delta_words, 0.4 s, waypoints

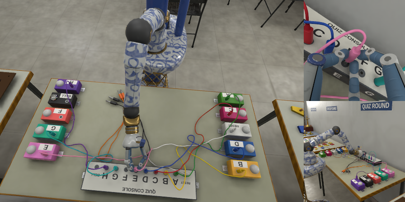R -52 760 93, 8 39 -92, -100 2 -8, 14, tips 0 -18 146, 12 6 144, -12 6 145. Base. Camera 844, 3 87 49, 100 -3 0

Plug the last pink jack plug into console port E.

R down 8 away 3 tipaway 4 close 14t500528482i487484490m517480484 B500500500
